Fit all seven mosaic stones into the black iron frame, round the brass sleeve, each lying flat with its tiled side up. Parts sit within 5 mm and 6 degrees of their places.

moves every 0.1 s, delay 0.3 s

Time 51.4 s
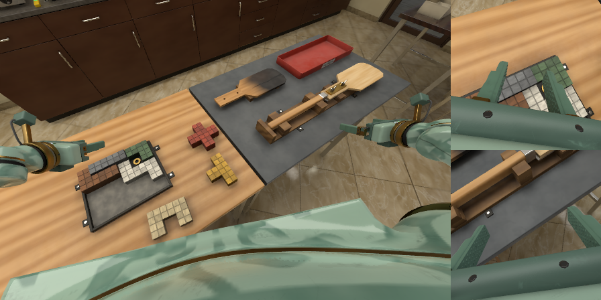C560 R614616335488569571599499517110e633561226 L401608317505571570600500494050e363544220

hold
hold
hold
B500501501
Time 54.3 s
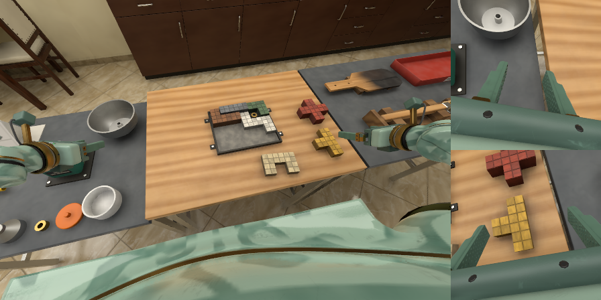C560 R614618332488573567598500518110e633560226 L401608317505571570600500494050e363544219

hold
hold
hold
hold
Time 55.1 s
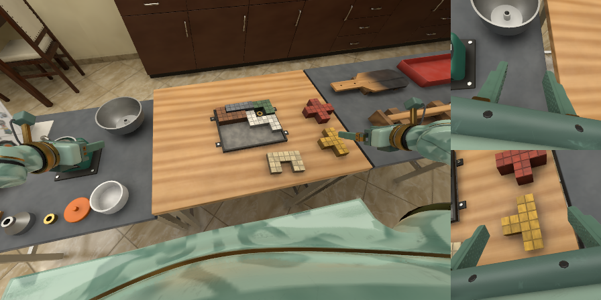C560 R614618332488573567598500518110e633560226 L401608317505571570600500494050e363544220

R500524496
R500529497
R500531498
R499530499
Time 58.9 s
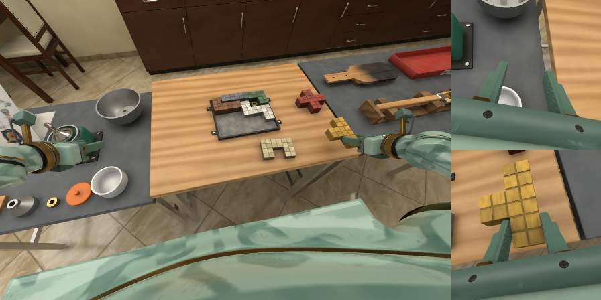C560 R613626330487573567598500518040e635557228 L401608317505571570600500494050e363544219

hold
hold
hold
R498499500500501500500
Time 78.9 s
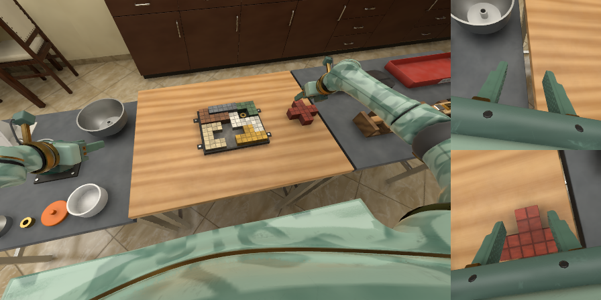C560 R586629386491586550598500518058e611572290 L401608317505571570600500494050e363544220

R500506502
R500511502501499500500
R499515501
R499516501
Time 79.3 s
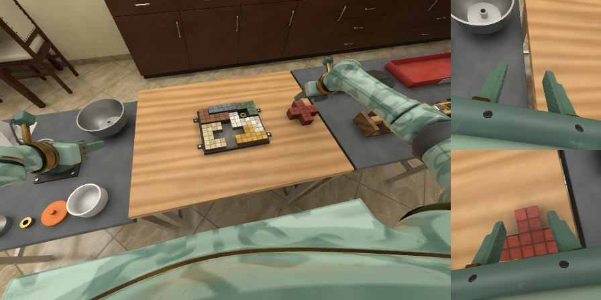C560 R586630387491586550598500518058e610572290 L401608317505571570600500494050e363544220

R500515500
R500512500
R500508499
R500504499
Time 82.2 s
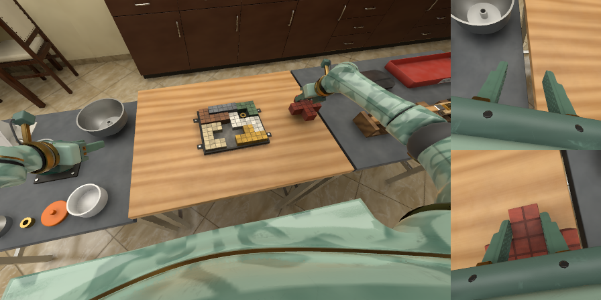C560 R585630387490586551598500519040e610572290 L401608317504571570600500494050e363544220

R456488483
R448495481
R444498480
R443498479
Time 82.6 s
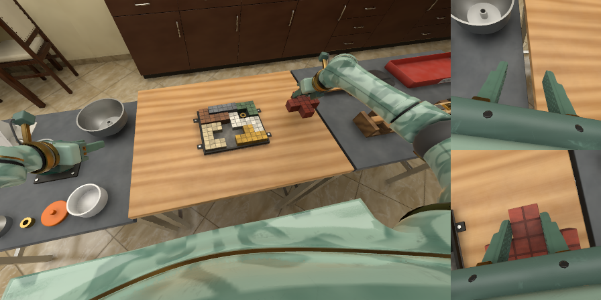C560 R576623384490586551598500519040e611571290 L401608317504571570600500494050e363544220

R443498479
R443498479
R444498479
R443498479
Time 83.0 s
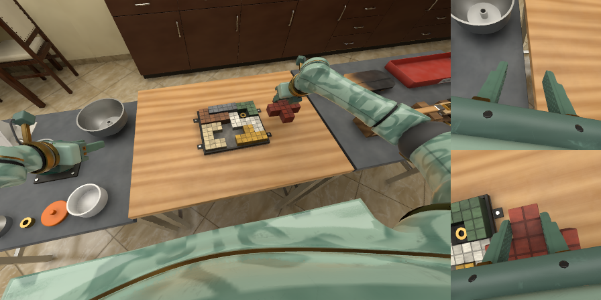C560 R552623375490586551598500519040e603576293 L401608317504571570600500494050e363544220

R443498479e463516509
R445497479
R448498480
R456498483
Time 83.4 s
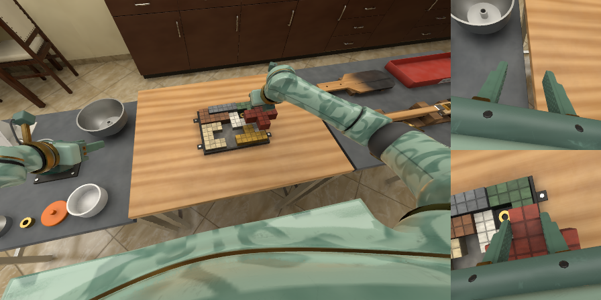C560 R531623368490586551598500519040e594580297 L401608317504571570600500494050e363544220

R466498486499499500500
R479499491
R489503495
R496507497
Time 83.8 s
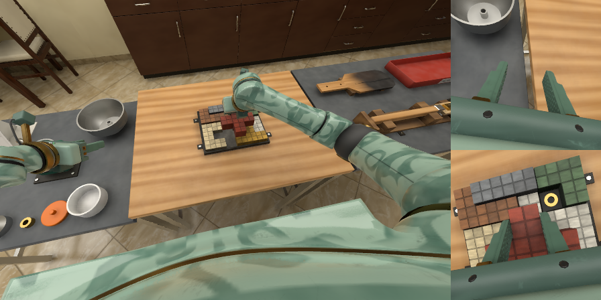C560 R507623360490586551598500519040e576586300 L401608317504571570600500494050e364544220

R499510498
R501509499
hold
hold
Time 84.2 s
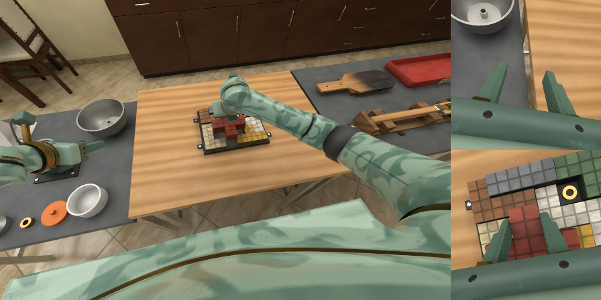C560 R502625358490586550598500520040e573587300 L401608317505571570600500494050e363544220

hold
R500498498
R501499497
R501501497
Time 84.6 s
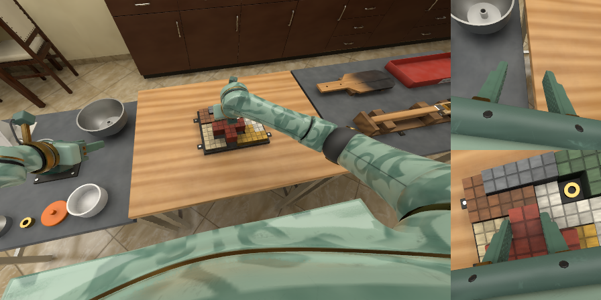C560 R503628358490586550598500520040e573588299 L401608317505571570600500494050e363544220

R501502498
R500503499
R500503499
R501503499
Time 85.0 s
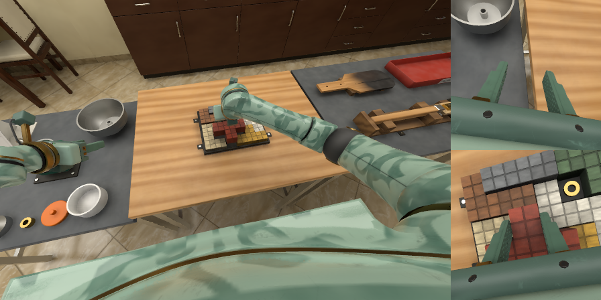C560 R503629358490586550598500520040e574588299 L401608317505571570600500494050e363544220

R501503498
R501503498
R500503499
R500503499
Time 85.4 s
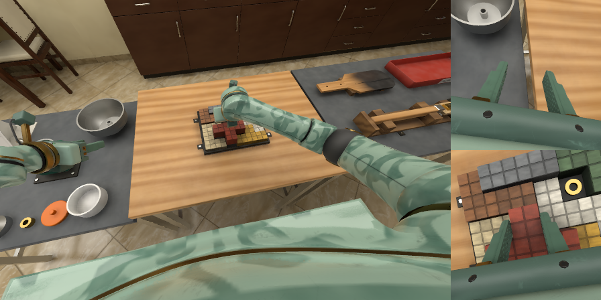C560 R503631358490586550598500520040e574588299 L401608317505571570600500494050e363544220

R500503499
R500503499
R500503499
R501503499
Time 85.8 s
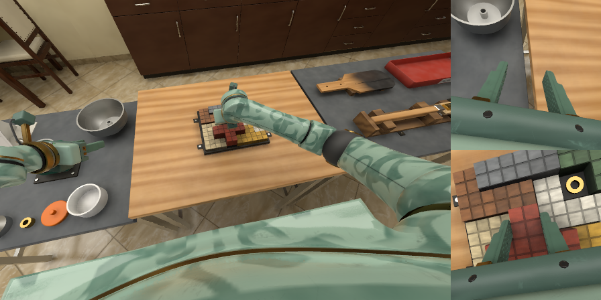C560 R503633358490586550598500520040e574589298 L401608317505571570600500494050e363544220

R501502499
R501502499
R500503498
R500503498
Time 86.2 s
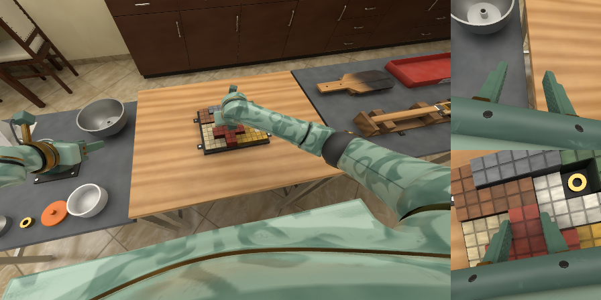C560 R503636358490586550598500520040e573590298 L401608317505571570600500494050e363544220

R500503499
R500502499
R500498499
hold
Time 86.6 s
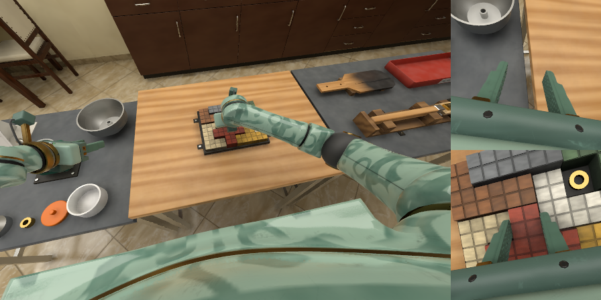C560 R503637358490586550598500520040e573590297 L401608317505571570600500494050e363544220

hold
hold
hold
hold
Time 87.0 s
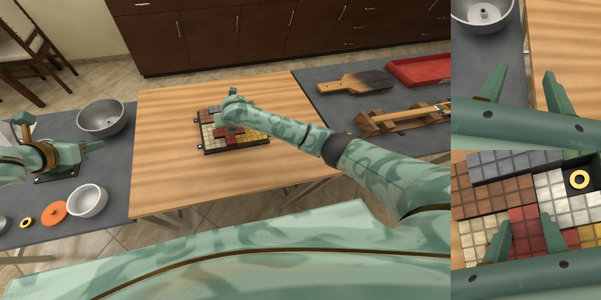C560 R503638358490586550598500520040e573590297 L401608317505571570600500494050e363544220

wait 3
R500498499499500500500
hold
R500499499500500500510
hold
R501496499
R501490500500500500500
R504482500501500500500
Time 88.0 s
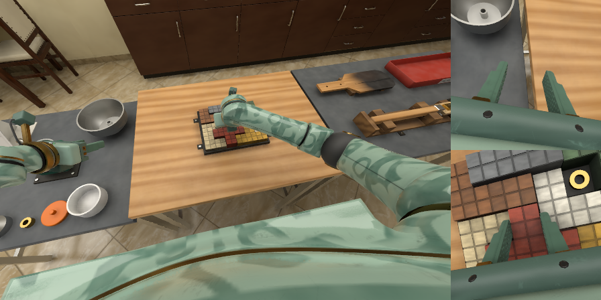C560 R503637358490586550598500520050e573590297 L401608317505571570600500494050e363544220

R509475500502500500500
R518473500503500500513
R528475500505500501500
R539476498507500502539
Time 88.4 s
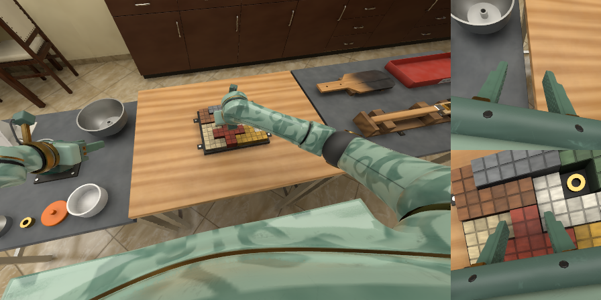C560 R504632358490585551598500520050e576588298 L401608317505571570600500494050e364544220

R547473495508500502500
R550471491509500502517
R550472487509500501500
R546475486508500501500
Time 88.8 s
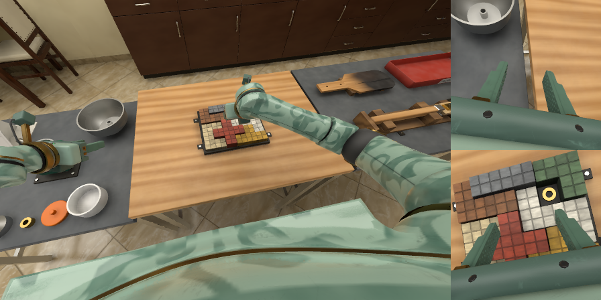C560 R515622357488582557598500520093e587586296 L401608317505571570600500494050e364544220

R537480487506500501500
R527486490504500501500
R515492494502500500500
R507497497501500500500
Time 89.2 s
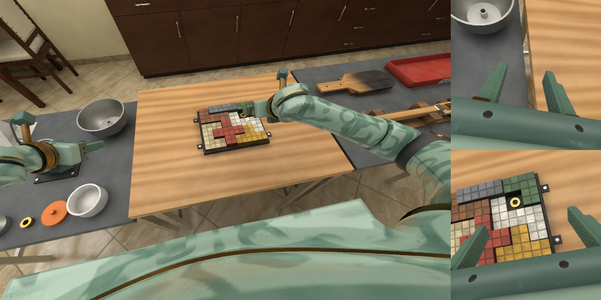C560 R535611352486574566598500520110e609578287 L401608317505571570600500494050e363544220

R502499499
hold
hold
hold
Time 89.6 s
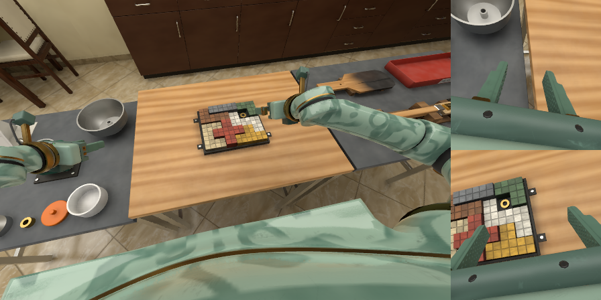C560 R543607349486571569598500520110e617572282 L401608317505571570600500494050e363544220

hold
hold
hold
hold
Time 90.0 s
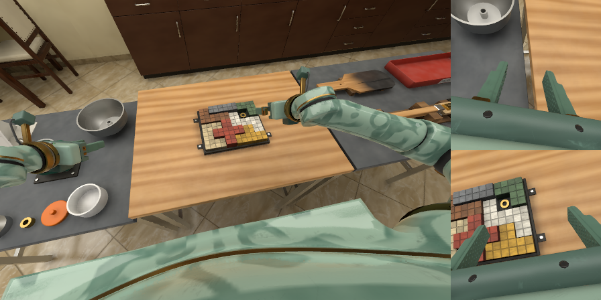C560 R543607349486571569598500520110e617572282 L401608317505571570600500494050e363544220

hold
hold
hold
hold
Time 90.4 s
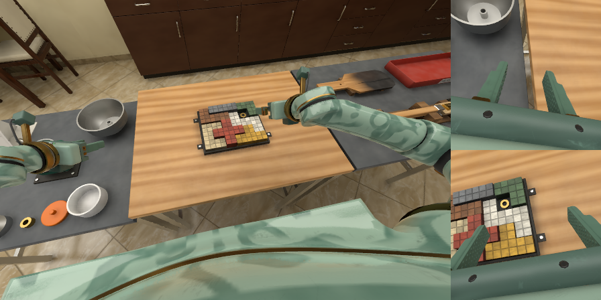C560 R543607349486571569598500520110e617572282 L401608317505571570600500494050e363544220

done
